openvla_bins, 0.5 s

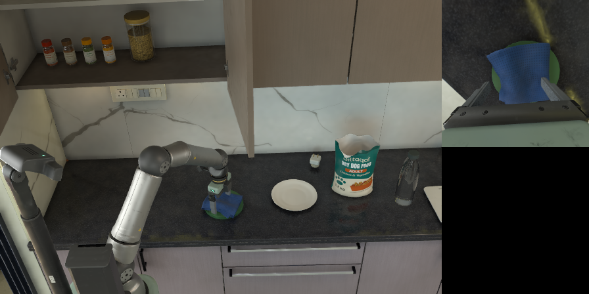R 1 221 2013, 6 79 61, 47 -56 68, 110. Camera 1452, -5 -79 -61

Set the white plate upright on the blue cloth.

121 116 102 132 133 127 255
